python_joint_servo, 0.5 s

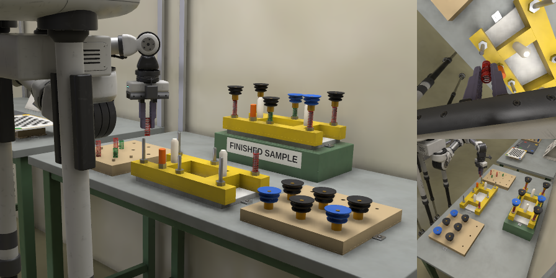R joints -96 105 70 131 66 95 75, 539 150 140, 0 1 -100, 92 -39 0, 16. Torso joints 617. Base. Camera -397 -976 407, 71 67 -21, 69 -72 2
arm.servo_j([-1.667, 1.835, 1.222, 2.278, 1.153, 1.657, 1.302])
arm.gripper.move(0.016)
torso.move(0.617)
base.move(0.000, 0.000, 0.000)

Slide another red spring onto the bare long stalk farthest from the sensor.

arm.servo_j([-1.364, 1.912, 1.188, 2.367, 1.066, 1.581, 0.905])
arm.gripper.move(0.000)
torso.move(0.616)
